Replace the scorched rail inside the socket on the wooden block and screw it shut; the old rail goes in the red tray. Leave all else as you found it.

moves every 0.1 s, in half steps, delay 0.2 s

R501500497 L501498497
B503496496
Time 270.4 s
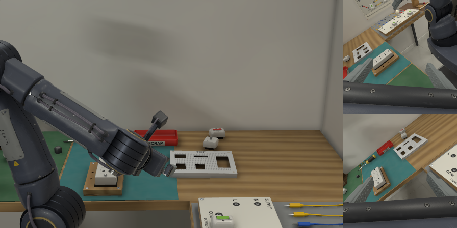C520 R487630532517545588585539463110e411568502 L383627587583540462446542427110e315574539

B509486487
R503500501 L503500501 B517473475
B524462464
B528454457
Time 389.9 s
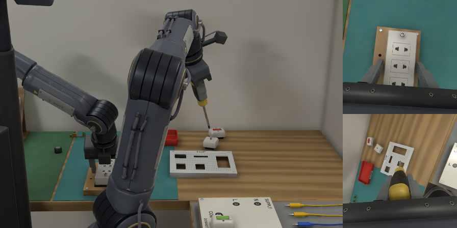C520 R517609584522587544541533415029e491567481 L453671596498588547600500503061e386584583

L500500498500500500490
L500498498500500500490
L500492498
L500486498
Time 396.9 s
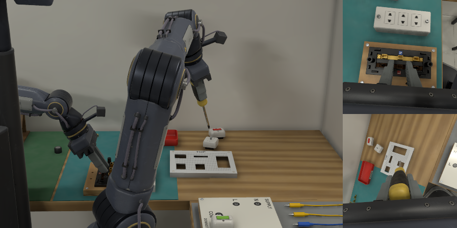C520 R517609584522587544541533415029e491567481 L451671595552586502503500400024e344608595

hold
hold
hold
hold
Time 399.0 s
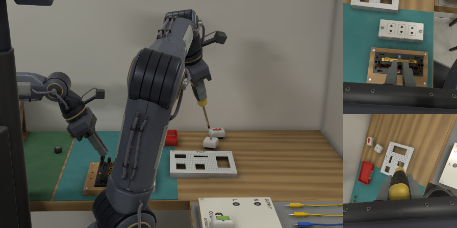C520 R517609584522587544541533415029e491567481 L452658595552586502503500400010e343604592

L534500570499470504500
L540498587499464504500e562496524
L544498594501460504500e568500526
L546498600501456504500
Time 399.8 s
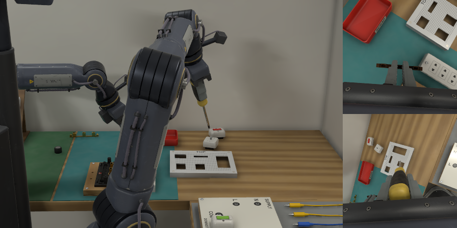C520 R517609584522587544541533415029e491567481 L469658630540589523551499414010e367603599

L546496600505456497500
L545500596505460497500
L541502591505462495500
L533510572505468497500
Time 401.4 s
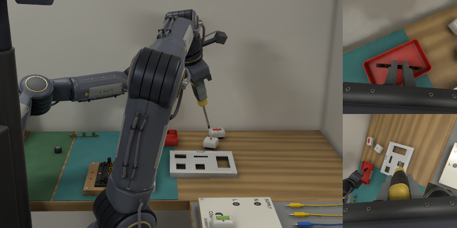C520 R517609584522587544541533415029e491567481 L486668668525586545588500452010e403616603

L496524501
L498514499500500500514
L500506498
hold
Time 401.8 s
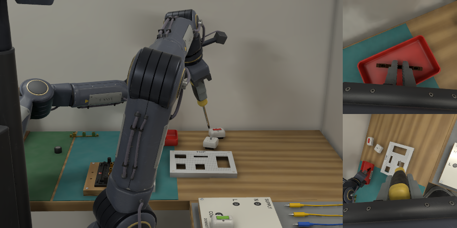C520 R517609584522587544541533415029e491567481 L486676669525586545588500452010e403620604

hold
L498498499
hold
hold
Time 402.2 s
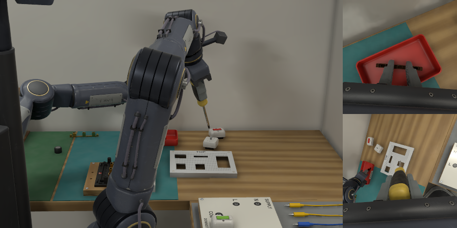C520 R517609584522587544541533415029e491567481 L486676669525586545588500452024e403620604

hold
L500486498
L498470499
L489454499
L479446499500496500500
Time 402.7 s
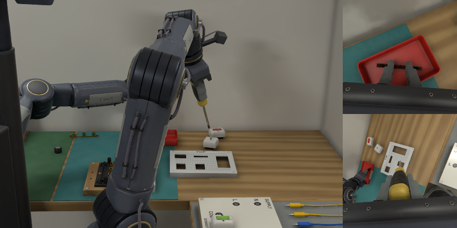C520 R517609584522587544541533415029e491567481 L486674669525586545588500452024e403620604

L456454499500488500500
L434466498498484500500
L409482498498478500500
L393494500498474500500
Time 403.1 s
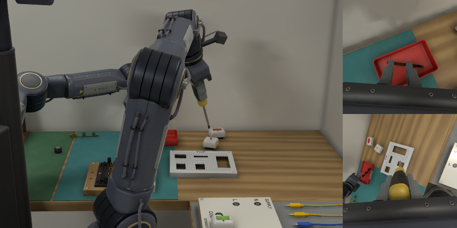C520 R517609584522587544541533415029e491567481 L479665669522586547590500457024e399614603

L386498500498472500500
L386498500498472500500
L390498499499472502500e433478486
L388500499500472502500
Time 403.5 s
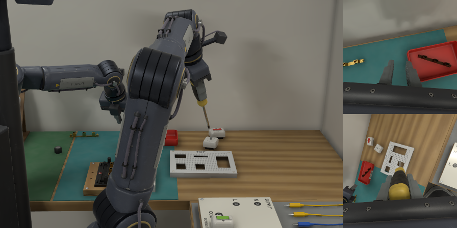C520 R517609584522587544541533415029e491567481 L456663669513586549597500476024e383606602

L399500499500476500500
L407498499500478500500
L432498499500482500500
L454498499500488500500
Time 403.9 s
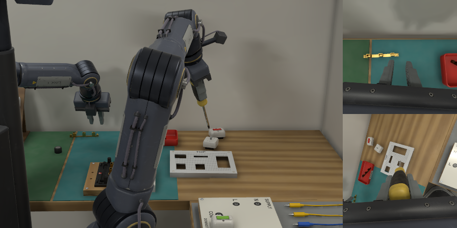C520 R517609584522587544541533415029e491567481 L433663670503586550600500495024e369601598

L479498499
L493498498
hold
hold
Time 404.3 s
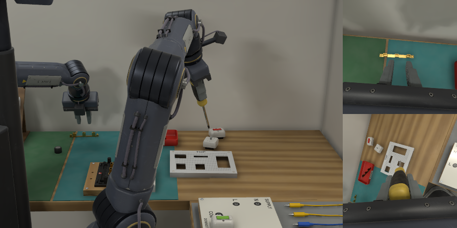C520 R517609584522587544541533415029e491567481 L425663670499586551600500502024e363598595

hold
hold
hold
L501498498
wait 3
L496510509500498500500
L493520520500496500500
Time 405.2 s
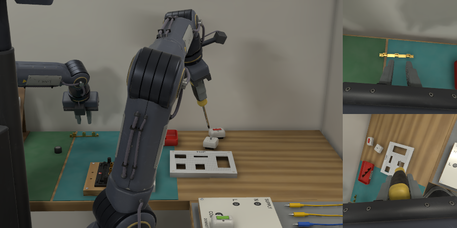C520 R517609584522587544541533415029e491567481 L425663670499586550600500502024e363598595

L490532527500494500500
L489538530
L492542525500496500500
L493536514
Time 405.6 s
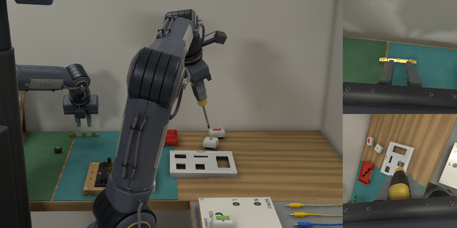C520 R517609584522587544541533415029e491567481 L424669675497587550600500505024e365601598

L497526505
L498518500
L500510498
hold
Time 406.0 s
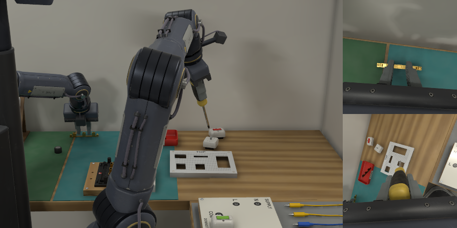C520 R517609584522587544541533415029e491567481 L423676678497587550600500507024e366606601

hold
L500498498500500500476
hold
hold
hold
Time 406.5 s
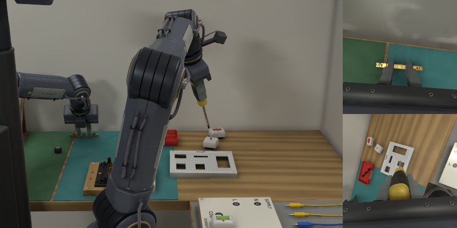C520 R517609584522587544541533415029e491567481 L423677678497587550600500507024e366606601

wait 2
L498496499
L498490499
L500482498
L500468498
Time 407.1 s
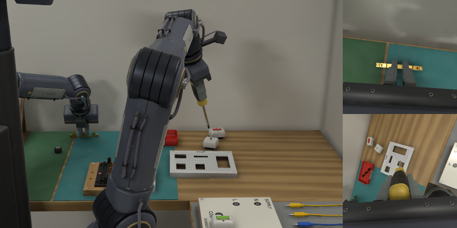C520 R517609584522587544541533415029e491567481 L423677678497587550600500507010e366606601

L500456500
L501452498
L501456498
L500462498
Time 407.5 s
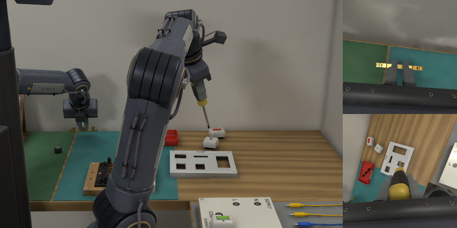C520 R517609584522587544541533415029e491567481 L423671678497587550600500507010e366604600

L500478498
hold
L500496498
hold
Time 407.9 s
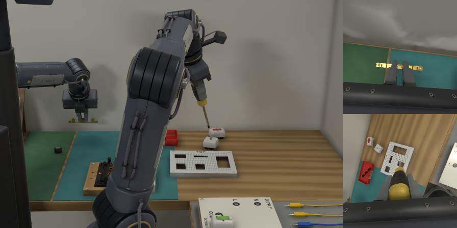C520 R517609584522587544541533415029e491567481 L423664678497587550600500507010e366602598

hold
L503498487500506500500
L509496471497516503500
L519494446493530504500
L529494425489544505500
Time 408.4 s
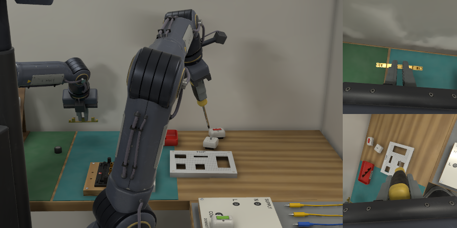C520 R517609584522587544541533415029e491567481 L423663677497587550600500505010e365601598

L532494407486554503500
L536494396486560503500e460492479
L537494394490562502500
L541492391492564500500
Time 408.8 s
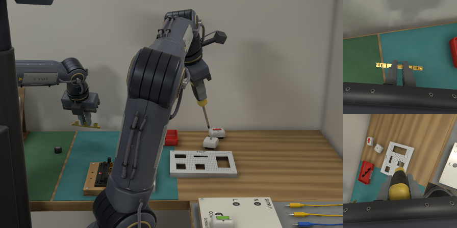C520 R517609584522587544541533415029e491567481 L429662662509590543596503474010e359597594

L540492389493564498500
L539492391495564495500
L539492391499564494500
L539490391500564492500
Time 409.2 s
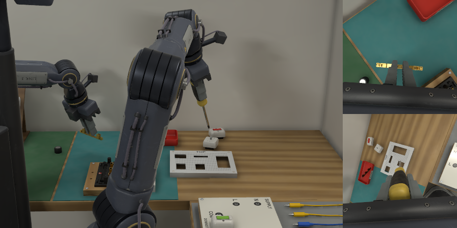C520 R517609584522587544541533415029e491567481 L437661638525592529574501432010e351595589

L539492393503562489500e475522506
L538494396505560488500
L532502405505552488500
L526512421504540491500
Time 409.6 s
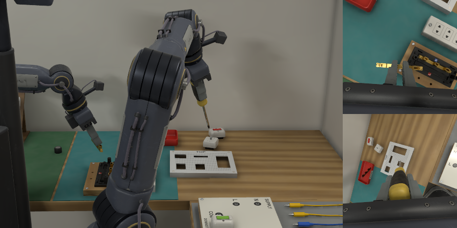C520 R517609584522587544541533415029e491567481 L445660615541590514535499406010e345597588

L519522446500524494500
L512526466499512496500
L507524480
L501514489
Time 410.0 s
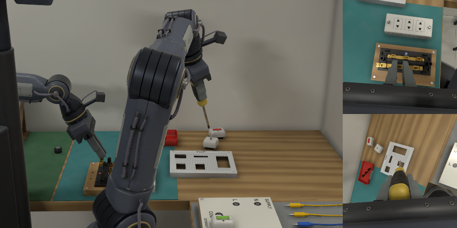C520 R517609584522587544541533415029e491567481 L450662598549587503505501400010e344602591

L500506494
hold
hold
hold
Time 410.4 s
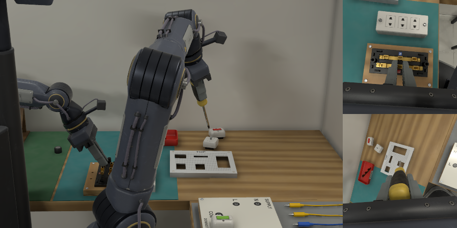C520 R517609584522587544541533415029e491567481 L451666595550587501503500400010e345603592

L498504499
L500508498502500500500
L500510500
L500512498
L500514498
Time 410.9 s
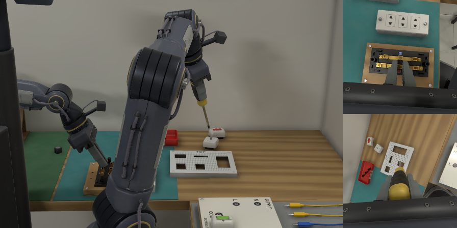C520 R517609584522587544541533415029e491567481 L451667595550586502503501400010e345603592

L500514498
L500510498
L500506498
hold
